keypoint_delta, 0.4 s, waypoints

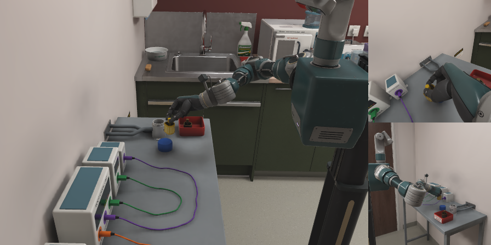R -43 536 1082, -65 61 -44, -56 0 83, 1, tips 15 36 124, 16 58 125, 7 45 62, -10 42 56, -22 42 51. Base. Camera 685, 1 45 89, 100 -2 0

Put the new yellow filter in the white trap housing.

R504501592459500587479501585t501511496i502488496m500499501r500500500l500500500 B500500500
